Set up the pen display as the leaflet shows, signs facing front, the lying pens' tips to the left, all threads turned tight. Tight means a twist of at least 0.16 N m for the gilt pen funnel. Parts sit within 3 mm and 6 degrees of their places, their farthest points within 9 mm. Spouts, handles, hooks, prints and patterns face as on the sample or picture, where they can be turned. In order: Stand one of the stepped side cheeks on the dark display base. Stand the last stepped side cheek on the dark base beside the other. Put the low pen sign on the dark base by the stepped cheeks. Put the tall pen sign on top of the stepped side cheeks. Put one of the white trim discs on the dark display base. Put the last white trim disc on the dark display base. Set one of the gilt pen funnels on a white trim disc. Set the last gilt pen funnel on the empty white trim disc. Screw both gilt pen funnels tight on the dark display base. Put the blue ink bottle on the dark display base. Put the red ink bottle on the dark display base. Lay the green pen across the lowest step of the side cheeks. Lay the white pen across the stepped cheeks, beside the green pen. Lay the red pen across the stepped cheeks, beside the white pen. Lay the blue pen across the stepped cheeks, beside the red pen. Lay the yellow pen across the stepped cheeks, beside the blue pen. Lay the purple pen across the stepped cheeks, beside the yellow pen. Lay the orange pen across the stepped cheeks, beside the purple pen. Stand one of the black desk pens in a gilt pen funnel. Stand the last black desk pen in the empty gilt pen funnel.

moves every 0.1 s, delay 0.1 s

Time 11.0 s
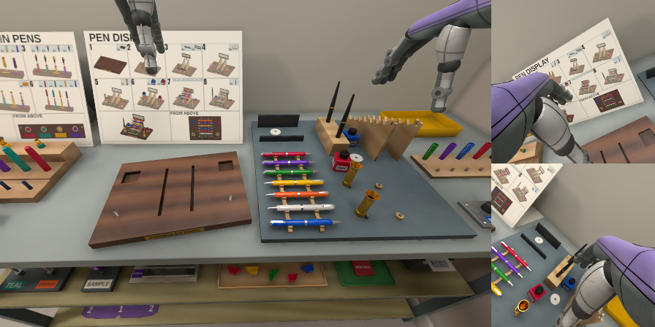C542 R567532331500600500475500597096t515488623i521606624m504606625r487607622e620511255 L463520336500600500525500403096t515512623i521394624m504394625r487393622e414502269 E485542

hold
R500499500t500506501i500494501m500494500r500494500
R500498500t500511501i500489501m500488500r500488500
R500498500t500511501i500488501m500488500r500488500
Rt500512500i500488500m500488500r500488500
Rt500512500i500489500m500488500r500488500
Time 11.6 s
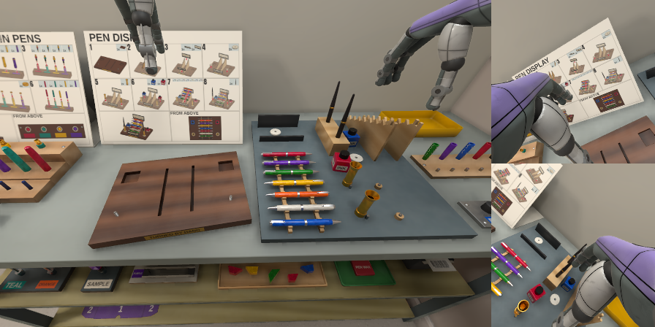C542 R567531331500600500475500597080t515499624i521593626m504594625r488594622e620511255 L463520336500600500525500403096t515512623i521394624m504394625r487393622e414502269 E485542

Rt500512500i500489500m500488500r500488500
Rt500512500i500489500m500488500r500488500
Rt500511500i500489500m500488500r500488500
Rt500510500i500488500m500488500r500488500
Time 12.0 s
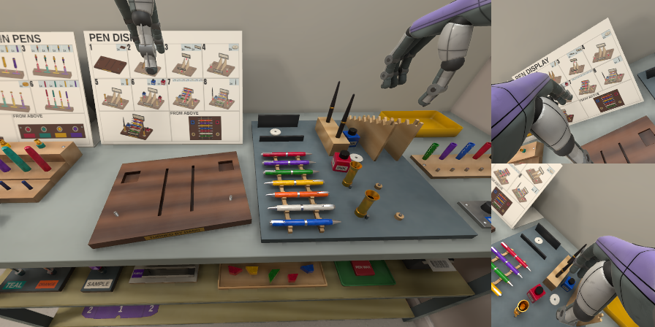C542 R567531331500600500475500597050t515514624i521579626m504579625r488579622e620511255 L463520336500600500525500403096t515512623i521394624m504394625r487393622e414502269 E485542

Rt500509500i500488500m500488500r500489500
R500498500t500509500i500494500m500495500r500495500 L500498500
R500493500t500500499r500496500e500492498 L500494500e502502503
R500488499t501513497i500491498m500495499e500485497 L500488499e503500505
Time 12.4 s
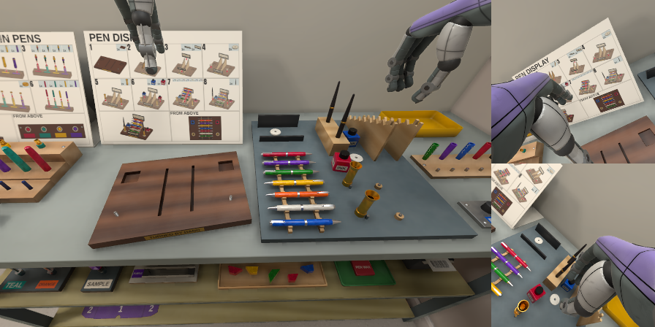C542 R567530331500600500475500597027t515525624i521567626m504568625r488567622e620510255 L463519336500600500525500403096t515512623i521394624m504394625r487393622e415502270 E485542

R500483499t500502500i500498500m500498500e500479496 L500483499e504495504
R500479500t501508499i500495499m500497499e499475496 L501479500e505490503
R500476500t499497501i500504500m500501500e498472496 L501475500e507488503
R500475500501500500500i500503500e498472496 L500475500501500500500e506487502
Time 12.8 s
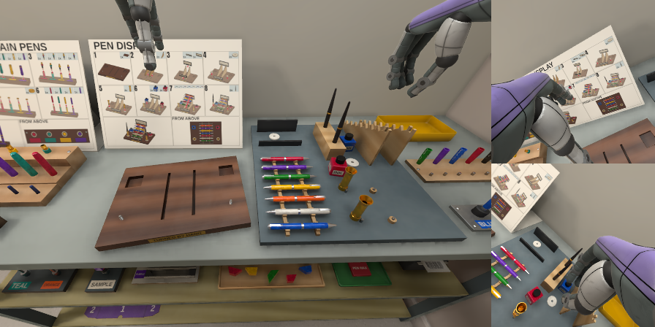C542 R567529332500600500475500597017t516531623i521562625m504564625r488566622e619506255 L463518337500600500525500403096t515512623i521394624m504394625r487393622e417505273 E485542

R500478500e499476496 L500478500e504486501
R500479500e499476497 L500480500e504485500
R500481500e499477497 L500481499e504485500
R500481500e499478497 L500481500e504485500
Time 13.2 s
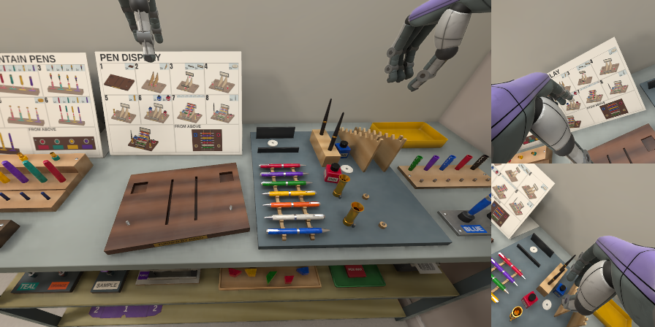C542 R567528334500600501475499597022t515528624i521565625m504565625r488566622e618503255 L463516339500600501525501403096t515512623i521394624m504394625r487393622e418507274 E485542

R500481500e499478497 L500481500e504485500
R500483500e500479497 L500483500e503486500
R500481499e500477497 L500480499e504483499
R500479499e500476497 L500479500e504482499
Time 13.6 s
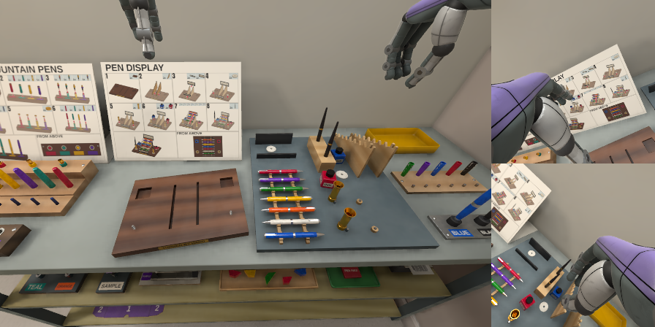C542 R566528336500600501475499597022t515528624i521566625m504565625r488566622e617502256 L462516340500600501525501403096t515512623i521394624m504394625r487393622e419508276 E485542

R501477500e499473496 L500477499e504480498
R501479500e499474496 L500479500e504482498
R500478500e499474496 L500478500501500501500e505481498
R500480499e499475496 L501480499e504482497
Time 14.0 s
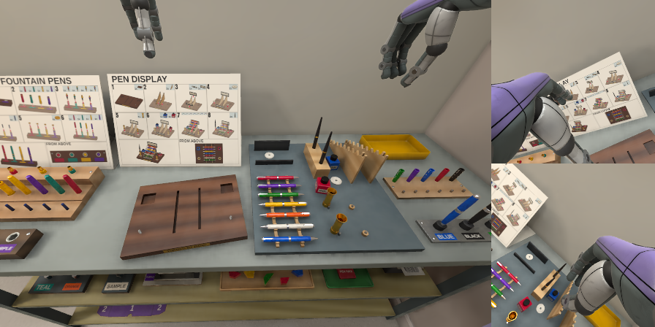C542 R566528338500600501475499597022t515528624i521566625m504565625r488566622e616500257 L461516343500600501525501403096t515512623i521394624m504394625r487393622e420510278 E485542

R500480499501500500500e500474495 L501480499e504482497
R500479500e499471495 L500479500e505481496
R500477500e498469495 L500477500e506479495
R500479500e498471495 L499479500e506481495
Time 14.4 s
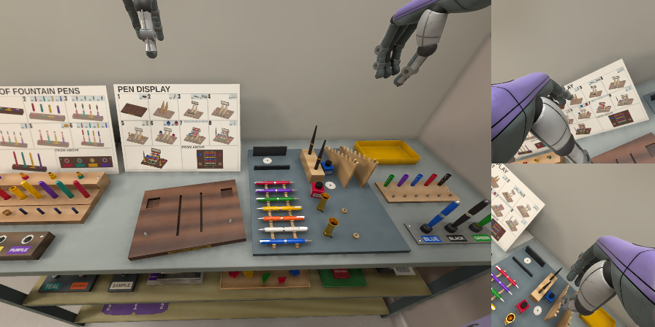C542 R565529342500600502475498597022t515528624i521566625m504565625r488566622e615498259 L461517346499600502525502403096t515512623i521394624m504394625r487393622e421511280 E485542

R500480500e498471495 L500480500e506482494
R500481500e498471495 L500482500e507482493
R500483500e497469495 L500483500e508483492
R500487501499500500500e496469495 L500488501499500500500e509485491
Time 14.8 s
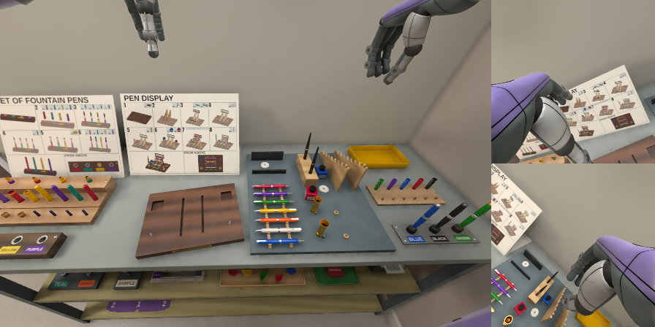C542 R563530347500600502475498597022t515528624i521566625m504565625r488566622e612495262 L459518352499600502525502403096t515512623i521394624m504394625r487393622e423514283 E485542

R500492502e496475497 L500493502e509490493
R500499502499500500500e497487500 L499501503499500499500e508499498
R499503502 L499504503499500499500e504505501
hold
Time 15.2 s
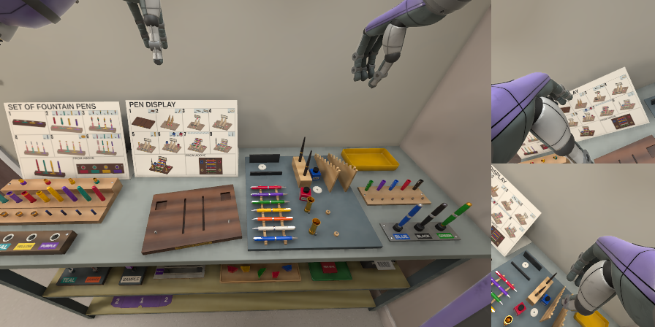C542 R562535354500600499475500597022t515528624i521566625m504565625r488566622e609495268 L457524358500600500525500403096t515512623i521394624m504394625r487393622e425519287 E485542

hold
L501496498
R501498499500500500500
L500499500 B501500503
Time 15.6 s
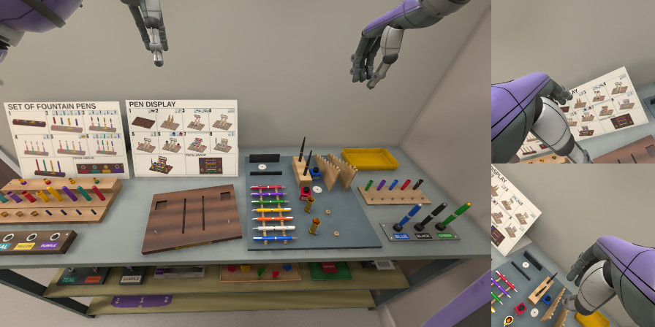C542 R561535353500600500475500597022t515528624i521566625m504565625r488566622e609495268 L458524358500600500525500403096t515512623i521394624m504394625r487393622e425519287 E485542

B504499514
B509498529
R499500501 B513497544
B517496557
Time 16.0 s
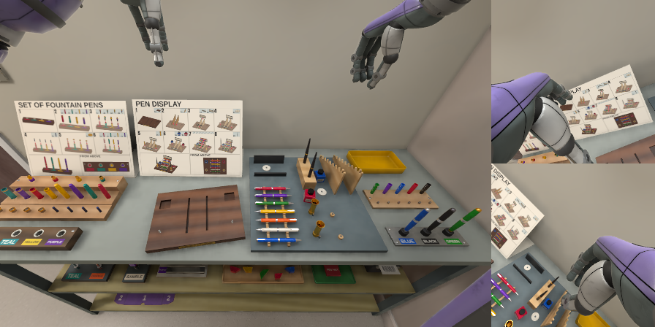C542 R562535354500600500475500597022t515528624i521566625m504565625r488566622e608495271 L458523358500600500525500403096t515512623i521394624m504394625r487393622e423519286 E485542

B520495565
B522495571
B522495573
B522496571
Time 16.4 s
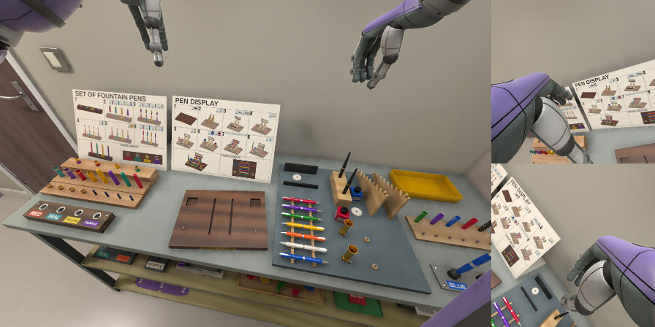C542 R562535353500600499475500597022t515528624i521566625m504565625r488566622e608495272 L458523358500600500525500403096t515512623i521394624m504394625r487393622e423519286 E485542

B520496567
B517496558
B514497548
B510498534
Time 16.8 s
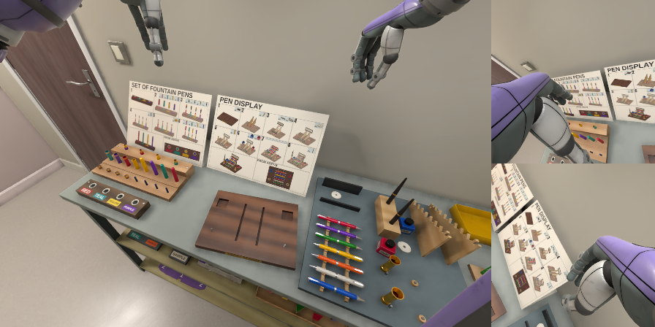C542 R562535353500600499475501597022t515528624i521566625m504565625r488566622e608495270 L458524358501600500525500403096t515512623i521394624m504394625r487393622e424519286 E485542

B505499518
hold
hold
hold
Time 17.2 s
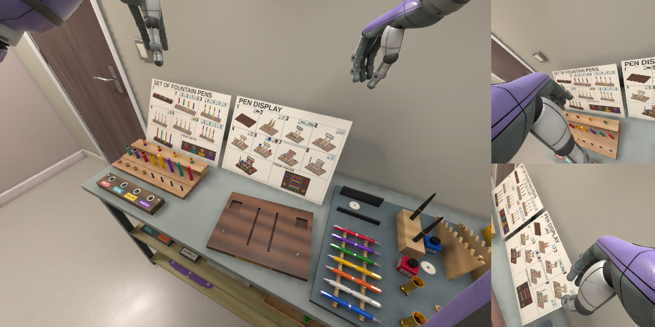C542 R562535353500600500475500597022t515528624i521566625m504565625r488566622e609495267 L458523358501600500525500403096t515512623i521394624m504394625r487393622e425519286 E485542

hold
hold
hold
hold
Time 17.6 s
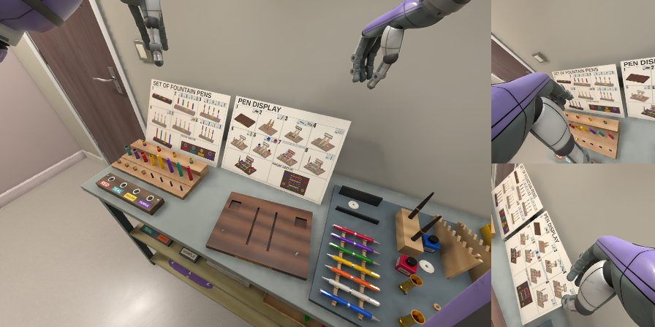C542 R562535353500600500475500597022t515528624i521566625m504565625r488566622e609495267 L458523358500600500525500403096t515512623i521394624m504394625r487393622e425519286 E485542

hold
R500500500 L500500500 E495506
E483520
E473533
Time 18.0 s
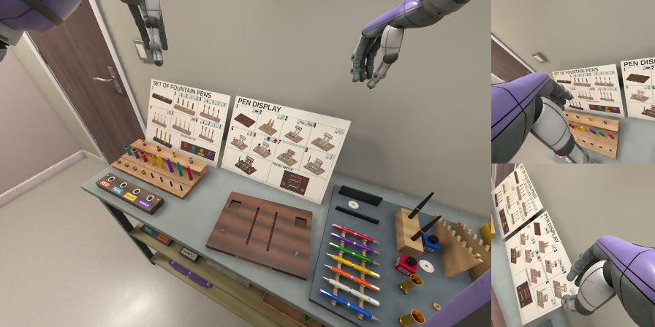C543 R560535354500600500474500597022t515528624i521566625m504565625r488566622e609495269 L456523358500600500526500403096t515512623i521394624m504394625r487393622e424518286 E485543

E474532
hold
hold
hold
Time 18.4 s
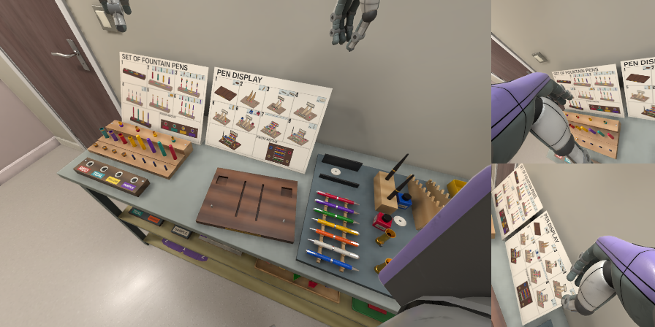C550 R548532361500600500465500594022t515528624i521566625m504565625r488566622e604492281 L444521355500600500535500406096t515512623i521394624m504394625r487393622e419516280 E479550

hold
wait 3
R501501500500501500500
R504506501498504501500e502505502
R510514504496509502500e505514505
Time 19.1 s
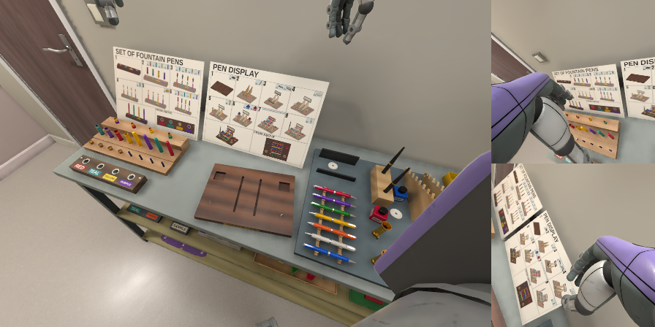C550 R548533361499600499467501594022t515528624i521566625m504565625r488566622e604493282 L443520354500600500535500407096t515512623i521394624m504394625r487393622e419516280 E479550

R518523506495515503500e508522507
R526531508494522503500e510529507
R535538508493529504500e512537506
R546547506492536505500e514544503
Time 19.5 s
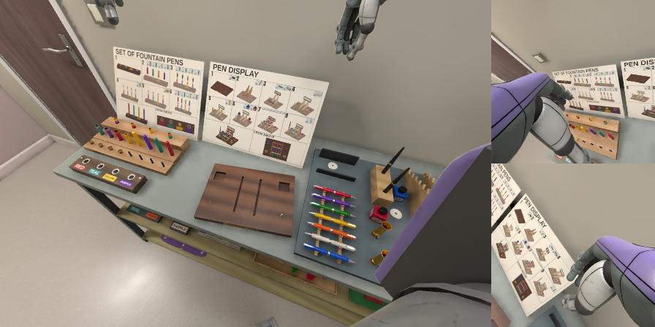C550 R558545364493599491496509600022t515528624i521566625m504565625r488566622e609505284 L443521354500600500536500407096t515512623i521394624m504394625r487393622e419516280 E479550

R555550503493543505500e516549498
R565554498495549503500e515550490
R575557491496553501500e514552484
R579553482499555499500e513549479
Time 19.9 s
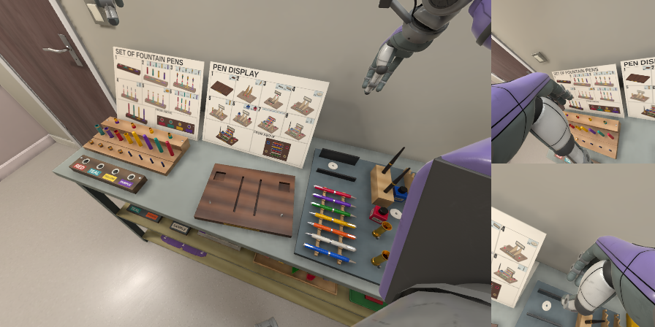C550 R584568363480598492559519578022t515528624i521566625m504565625r488566622e615526280 L443521354500600500535500407096t515512623i521394624m504394625r487393622e419516279 E479550

R582549471501556496500e511543473
R580542462502553493500e509535469
R576536455502550491500e507530468
R564525456503542490500e504525471
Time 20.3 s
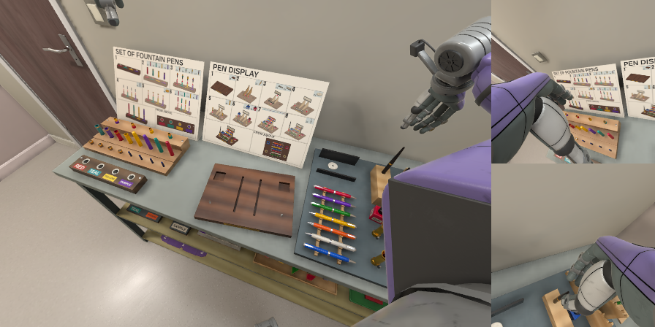C550 R618586349487599508598512514022t515528624i521566625m504565625r488566622e619543268 L443521354500600500535500407096t515512623i521394624m504394625r487393622e419516280 E479550

R551517460503534490500e503516475
R535511469502524492500e502510481
R519505481501513494500e501505490
R507501493500505497500
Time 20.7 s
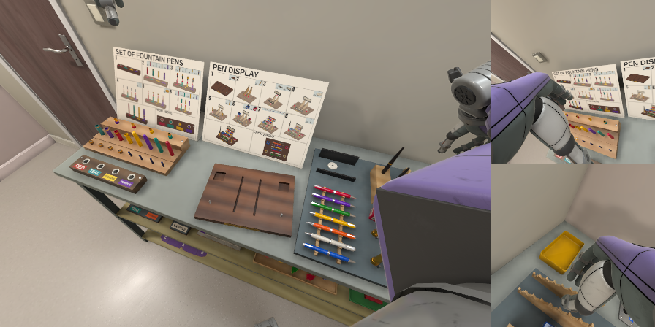C550 R635592335503599514597501477022t515528624i521566625m504565625r488566622e619548259 L443521354500600500535500407096t515512623i521394624m504394625r487393622e419516280 E479550

hold
hold
hold
R500507500
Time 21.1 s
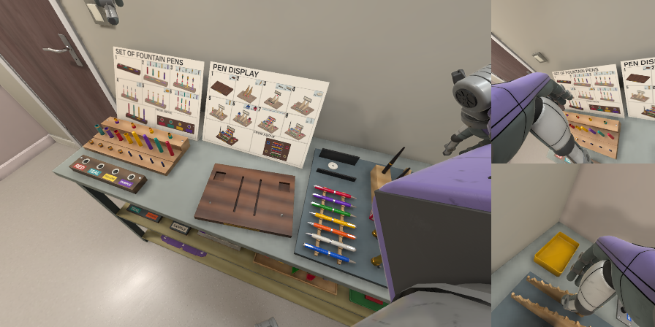C550 R635591335503599513597500476022t515528624i521566625m504565625r488566622e619548260 L443520354500600500535500407096t515512623i521394624m504394625r487393622e419516280 E479550

R500515500
R500529500
R499540500
R499546500e499501503
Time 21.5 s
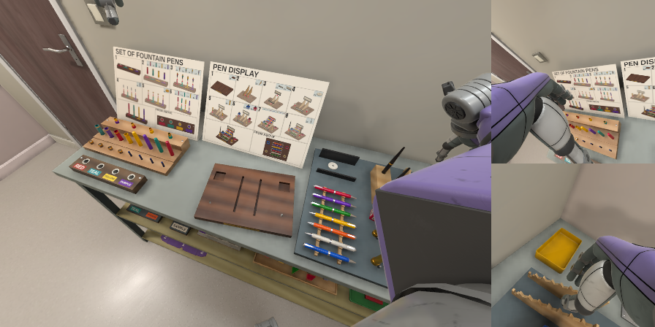C550 R635603335504599513597500476022t515528624i521566625m504565625r488566622e619550260 L443520354500600500535500407096t515512623i521394624m504394625r487393622e419516280 E479550

R499545500
R500534499
R500521500
R500509500
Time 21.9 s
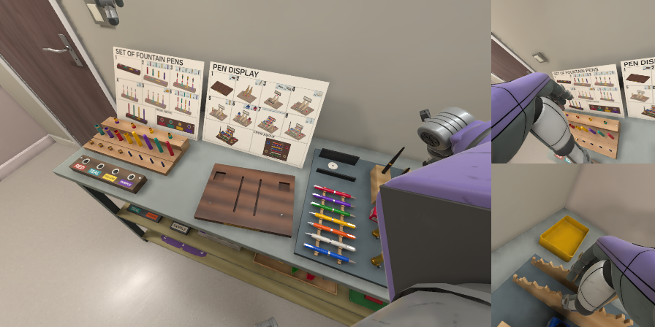C550 R635618335504599513597500476022t515528624i521566625m504565625r488566622e618550262 L443521354500600500535500407096t515512623i521394624m504394625r487393622e419516280 E479550

hold
hold
hold
Re496516494
Re490534490
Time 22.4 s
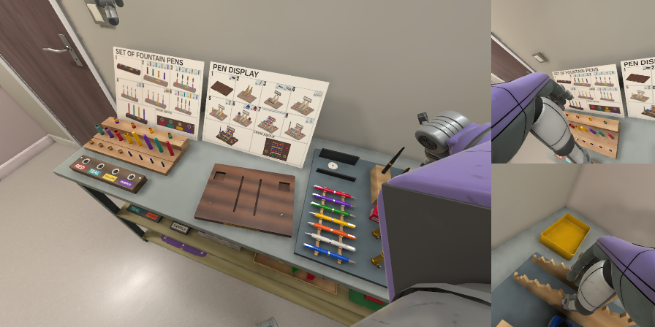C550 R635618335504599513597500476022t515528624i521566625m504565625r488566622e618552261 L443520354500600500535500407096t515512623i521394624m504394625r487393622e419516280 E479550

Re484544490
Re480544493
Re477541496
Re473541500
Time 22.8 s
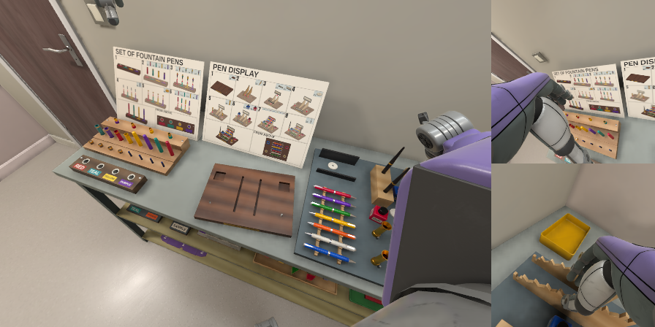C550 R635618335503599513597500476022t515528624i521566625m504565625r488566622e610570258 L443520354500600500536500407096t515512623i521394624m504394625r487393622e419516280 E479550

Re470538503
Re468535506
Re466532509
Re465529512
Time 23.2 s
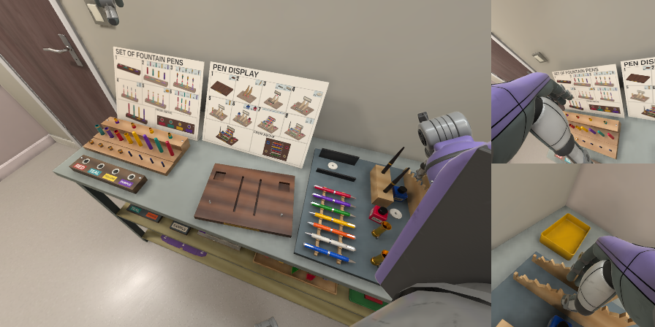C550 R635618335503599513597500476022t515528624i521566625m504565625r488566622e596585261 L443521354500600500536500407096t515512623i521394624m504394625r487393622e419516280 E479550

Re469521512
hold
hold
hold
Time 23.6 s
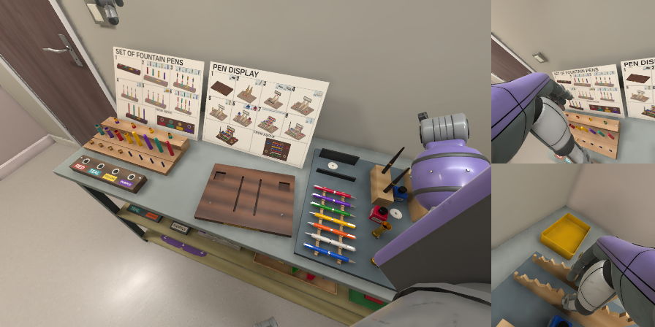C550 R635618335503599513597500476022t515528624i521566625m504565625r488566622e589591264 L443521355500600500535500407096t515512623i521394624m504394625r487393622e419516280 E479550

hold
R501506501
R502513502t500502500i500498500m500498500r500497500
R502520502500501501500t500504500i500496500m500496500r500495500
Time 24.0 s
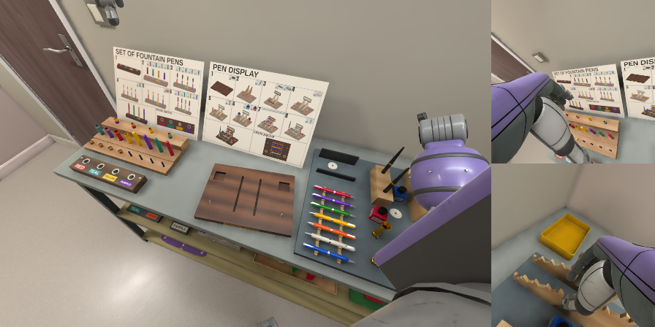C550 R636621335503599513597500476022t515528624i521565625m504565625r488565622e588591264 L443521355500600500535500407096t515512623i521394624m504394625r487393622e419516280 E479550

R501522501m500496500r500495500
R500521500t500504500i500496500m500496500r500494500
R500517500t500503500i500496500m500496500r500494500
R500509500t500503500i500496500m500496500r500494500
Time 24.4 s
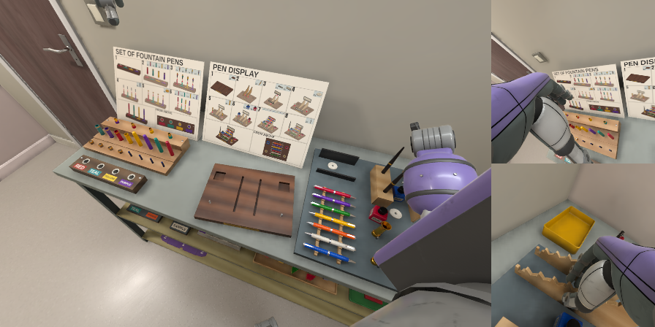C550 R636629335503599513597501476013t515533624i521561625m504560625r488559622e586593264 L443521354500600500535500407096t515512623i521394624m504394625r487393622e419516280 E479550

Rt500503500i500496500m500496500r500494500
Rt500503500i500496500m500495500r500495500
R500500500t500503500i500496500m500495500
Rt500504500i500495500m500495500
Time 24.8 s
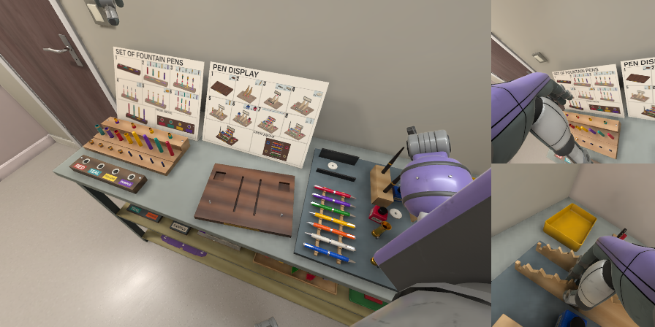C550 R636630335503599513597501476004t515536624i521556625m504554625r487552622e586593264 L443521354500600500535500407096t515512623i521394624m504394625r487393622e419516280 E479550

Rt500501500i500498500m500498500
Rt502517494i499492496m500497498r500497499
R500500500t504533484i499483491m501492495r501495497
R500495500t506543474i498477487m501488493r501493497
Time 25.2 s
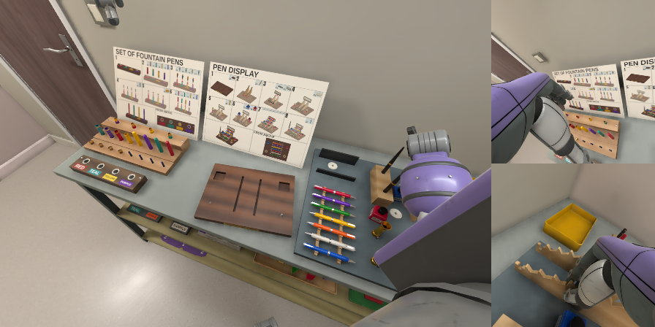C550 R636630335503599513597501476001t515537624i521554625m504553625r487551622e586593264 L443521355500600500535500407096t515512623i521394624m504394625r487393622e419516280 E479550

R500488500t506541475
R500482500t504542475i493477488
R500477500i496476487m500488493
R501464500t504539476i497474486
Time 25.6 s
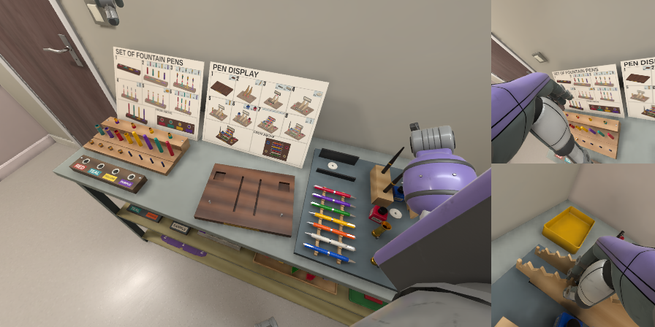C550 R636625335503599513597501476000t517540623i522555625m504552625r487549621e587592264 L443521354500600500535500407096t515512623i521394624m504394625r487393622e419516280 E479550

R500450500500499500500
R497439500500494500500i498472485e518486506
R493438499500486500500e520484502
R484443499500470501500e518487492
